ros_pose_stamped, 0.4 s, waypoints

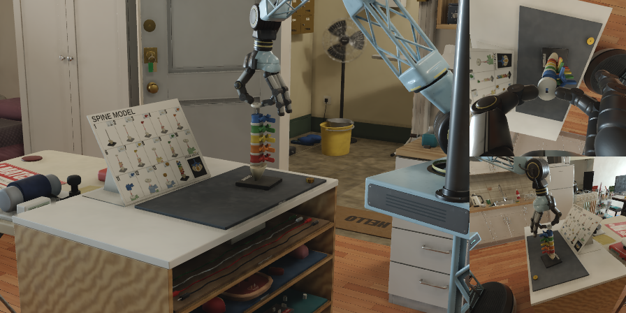R 770 57 279, 8 3 -100, -91 -40 -9, 27, tips 0 -28 158, 30 96 176, 0 22 160, -30 95 176. Base. Camera -864 1511 638, 75 -62 -24, -64 -77 0
pose: {position: {x: 0.7696, y: 0.0567, z: 0.2792}, orientation: {x: -0.836, y: 0.547, z: -0.026, w: 0.037}}
gripper: {position: 0.0268}
thumb: {thumb_x: 0.0000, thumb_y: -0.0277, thumb_z: 0.1580}
index: {index_x: 0.0303, index_y: 0.0957, index_z: 0.1761}
middle: {middle_x: 0.0000, middle_y: 0.0223, middle_z: 0.1601}
ring: {ring_x: -0.0303, ring_y: 0.0951, ring_z: 0.1758}
base: {forward: 0.0000, left: 0.0000, turn_left: 0.000}

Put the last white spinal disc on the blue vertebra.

pose: {position: {x: 0.7681, y: 0.0580, z: 0.2772}, orientation: {x: -0.836, y: 0.547, z: -0.027, w: 0.037}}
gripper: {position: 0.0126}
thumb: {thumb_x: 0.0000, thumb_y: -0.0214, thumb_z: 0.1553}
middle: {middle_x: 0.0000, middle_y: 0.0129, middle_z: 0.1561}
ring: {ring_x: -0.0303, ring_y: 0.0947, ring_z: 0.1759}
base: {forward: -0.0002, left: 0.0000, turn_left: 0.000}
